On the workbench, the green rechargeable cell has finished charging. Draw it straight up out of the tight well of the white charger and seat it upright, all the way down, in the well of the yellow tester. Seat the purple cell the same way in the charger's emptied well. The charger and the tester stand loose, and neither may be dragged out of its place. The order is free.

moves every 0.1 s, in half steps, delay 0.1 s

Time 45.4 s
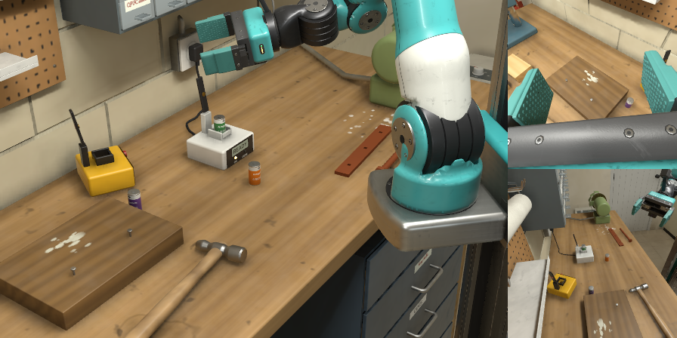C530 R478614547402518489485484598094e555549530

hold
R501502510497502497500
R500508524496508493500
R501516543493514490500
R504524561489520485500
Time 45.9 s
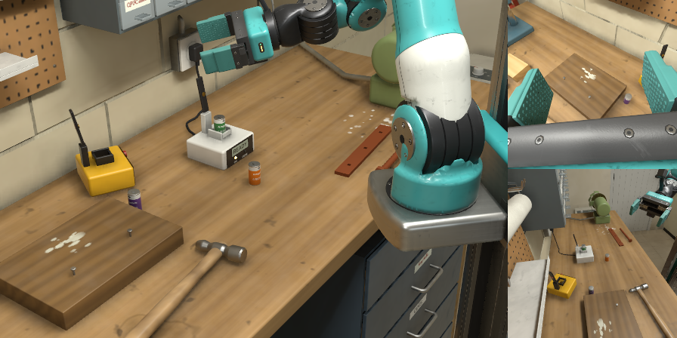C530 R478615551403521492489486598094e555548530

R507534575487524482500
R509542581488526481500
R510550588489528483500
R510554591489530485500
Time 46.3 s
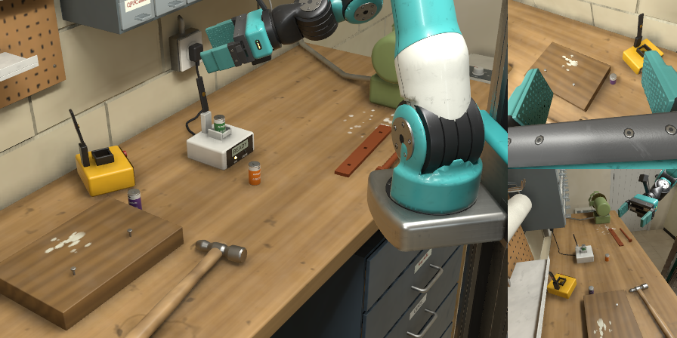C530 R480623567406533506505496600094e555549533

R510558591489530485500
R512562590491530487500
R512566587495530488500
R512566584496530490500
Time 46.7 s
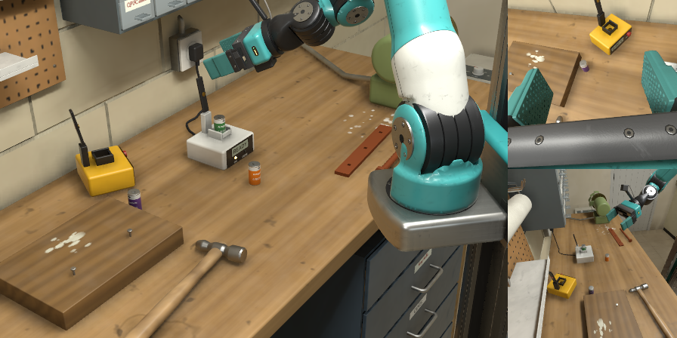C530 R482636586413543523526502597094e553554541

R509568581495532491500
R509570581496532493500
R509572578499530493500
R508572577500530494500
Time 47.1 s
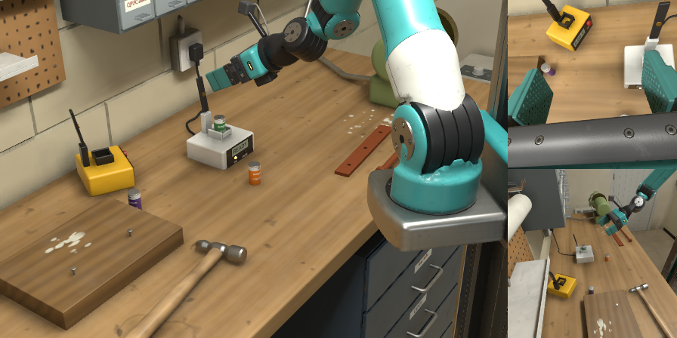C530 R484651604423549540547502588094e548562551

R502574574500530497500
R500576571501528499500
R496578569503524497500
R490576560503518497500
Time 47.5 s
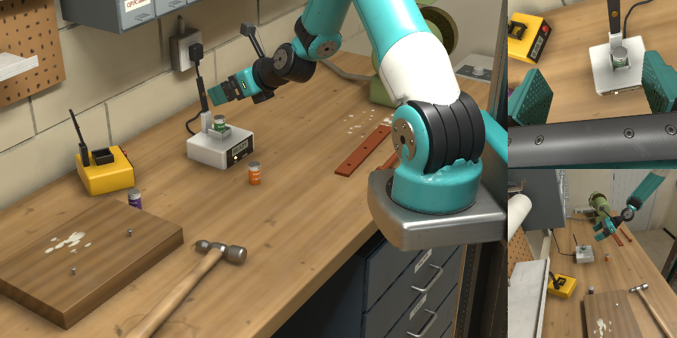C530 R485667620434551555564501577094e541574560

R487566548503512500500
R486548532501508501500
R489530518
R496512504501502499500
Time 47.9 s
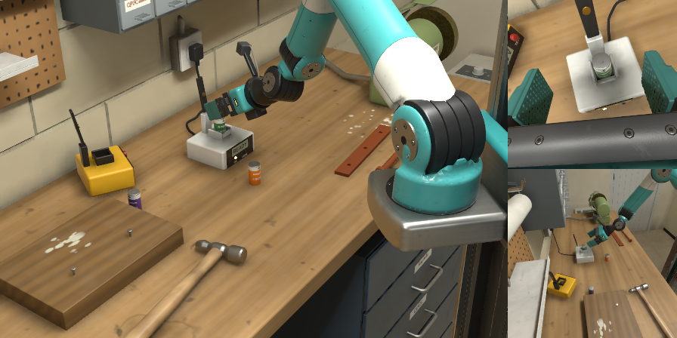C530 R482679630438550561570501571094e536587567

R500502500
hold
R500500500500500500460
R494504508500500500460
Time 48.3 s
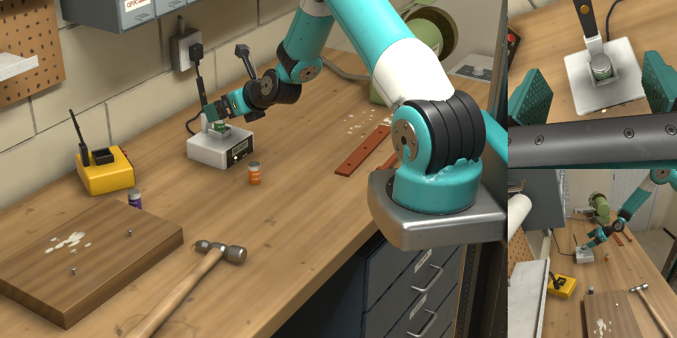C530 R482680630439550561571500571094e534588567

R485510525500500500460
R480518532500500500477
R480524532
R483528523
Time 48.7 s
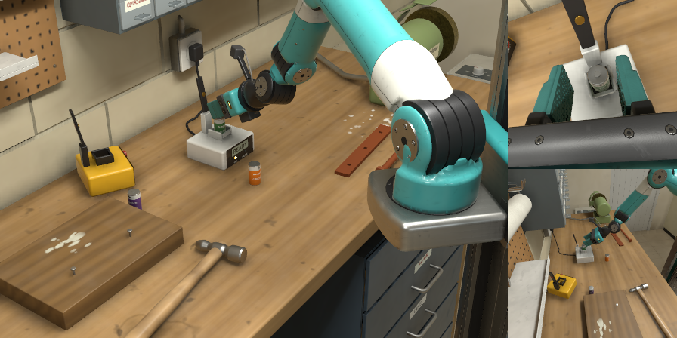C530 R479682635439550561571500571046e533592569

R491532514
R496530504
R499528501
R500518500
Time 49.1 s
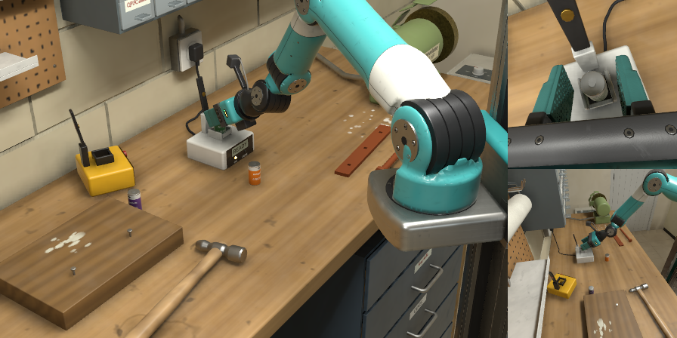C530 R476690638439550561571500571046e531600571

R500510500
hold
R501500499500500500460
R501498499500500500460
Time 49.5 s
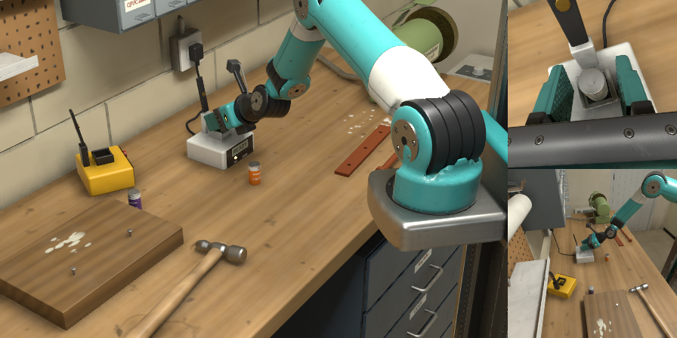C530 R476692638439550562571500571046e531602572

R500498500500500500466
hold
hold
hold
R500486500
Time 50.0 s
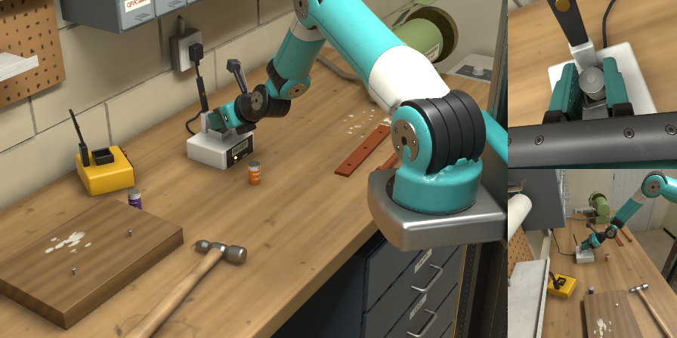C530 R476691638439550562571500571024e531602572

R500472500
R500462500500496500500
R496458496500492500500
R485456481500484500500
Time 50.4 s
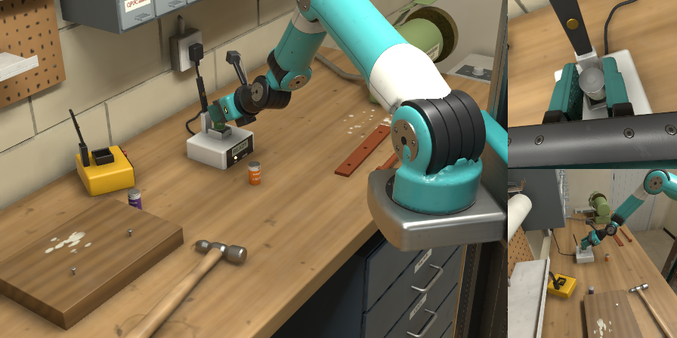C530 R476685638438550560569500572024e532598571

R472462463500474500500
R456478446500468500500
R441492429499466501500
R432502429499466501500
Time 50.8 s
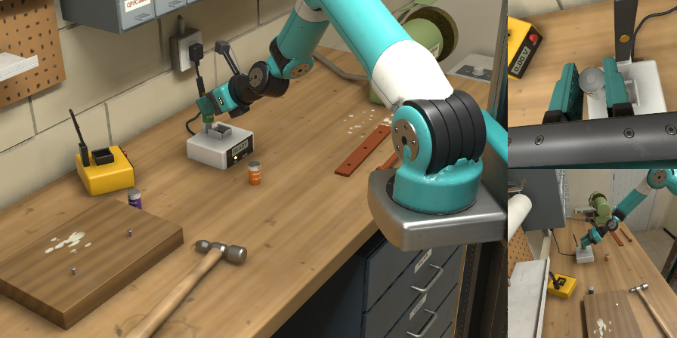C530 R469679629427550547554500584024e533593569

R431500436500466500500
R422500444500466500500
R412500448500466500500
R410502455500468500500
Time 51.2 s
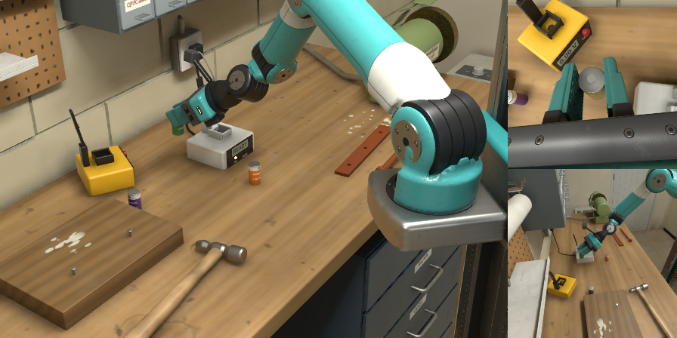C530 R452679615418550527532500595024e528595567

R417500462500472500500
R433500472500478500500
R451498479501484501500
R476498492500492503500
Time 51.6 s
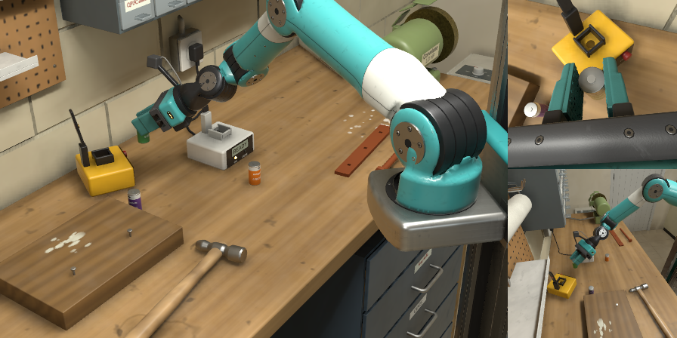C530 R436679608414550511513500599024e520603566

hold
R501500501500500500500
hold
R497500500
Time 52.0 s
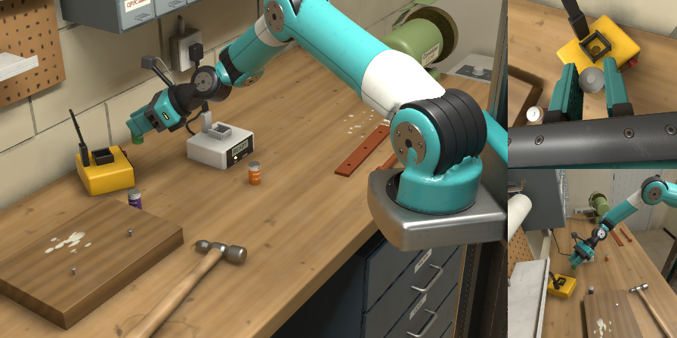C530 R434679607414550509511500599024e519605566

R483502502
R467506503
R460508504
R456508505
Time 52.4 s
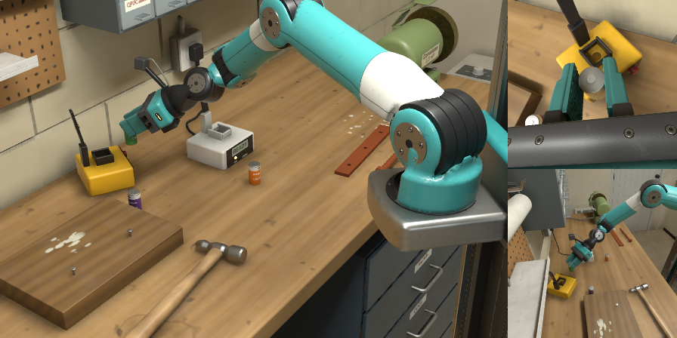C530 R430680608414550509511500599024e517608565

R455510504
R455510504
R456510505
R462510505
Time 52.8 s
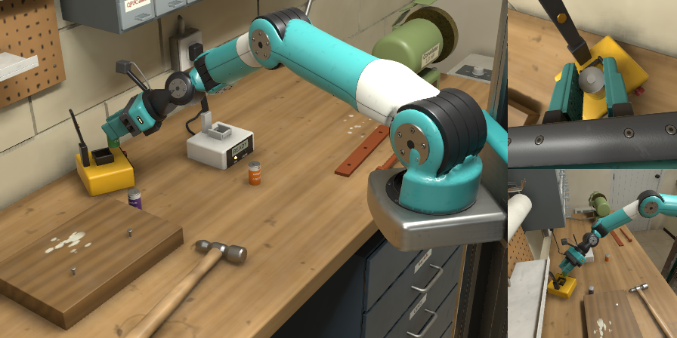C530 R421682609414550509511500599024e512616564

R472512502
R482512501
R491508502
hold
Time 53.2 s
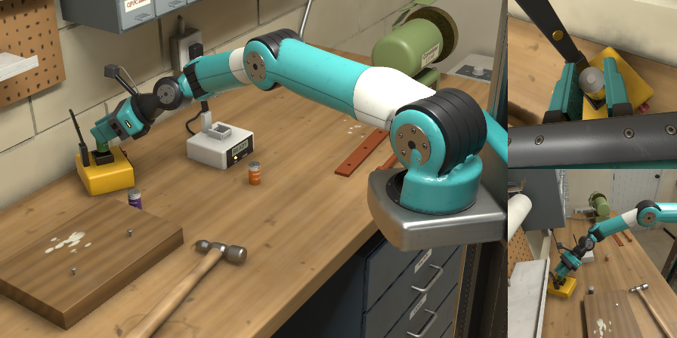C530 R414685610414550509511500599024e509626562

hold
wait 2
R500502500
R500508500
R499512499
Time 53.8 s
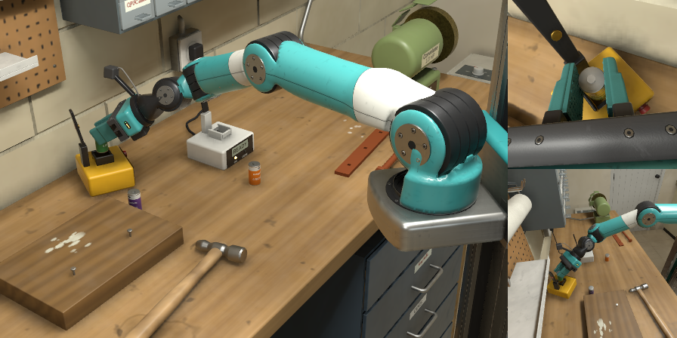C530 R414685610414550509511500599024e509627562

R499510499
R501510499
R501510499
R500510500
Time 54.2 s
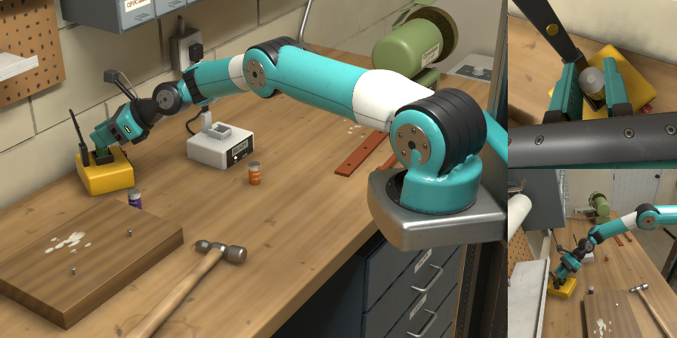C530 R414688610414550509511500599024e509629562

R500510500
R500510500
R500512500
R500510500
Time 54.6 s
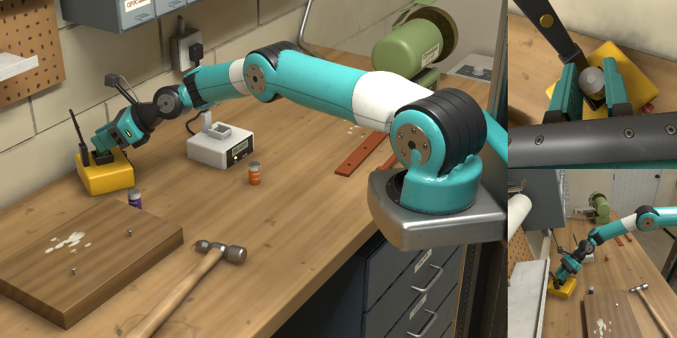C530 R414690610414550509511500599024e509632562

R500508500
hold
hold
R500500500
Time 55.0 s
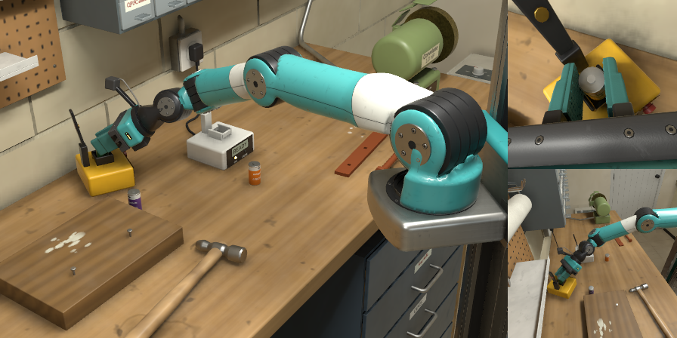C530 R414692610414550509511500599024e509634562

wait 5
R501500499500500500510
R501500499500500500507
hold
hold
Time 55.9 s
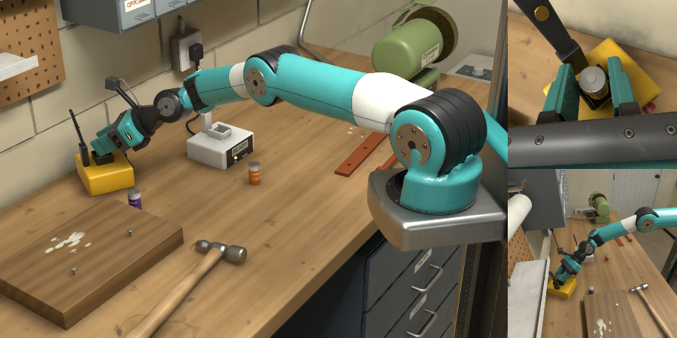C530 R414692609414550509511500599031e509633562

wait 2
R516490499
R534480496
R542474489500496497500
R538482479500490494507
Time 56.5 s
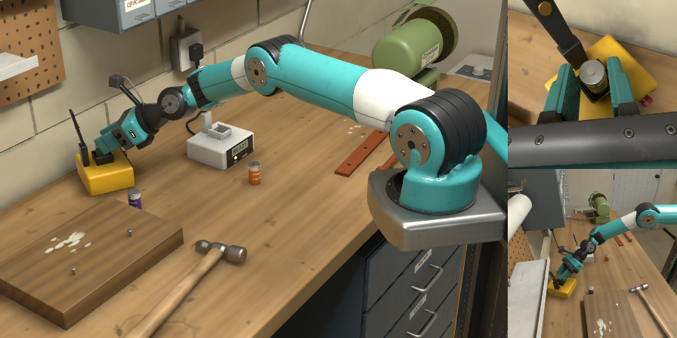C530 R417689609414550510511500599031e510626563

R531486466502482490500
R527492456502476485500
R525496447502470482500
R526496446504468480500
